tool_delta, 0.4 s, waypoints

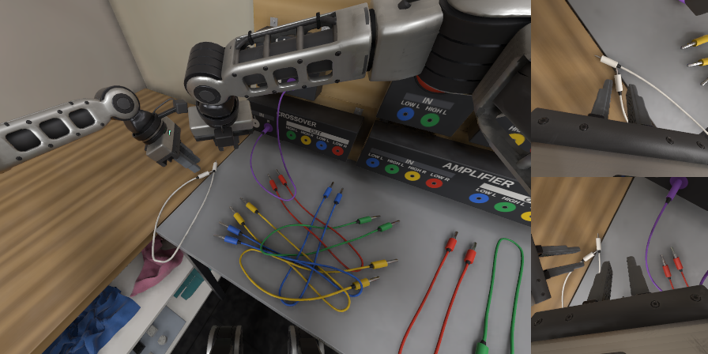R -87 312 373, -6 91 40, 98 -2 19, 24. L -189 390 387, 45 88 10, 23 0 -97, 23. Base. Head 0 49. Camera 1243, 0 75 66, 100 0 0

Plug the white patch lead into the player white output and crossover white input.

R500500500 L497505510518501469500
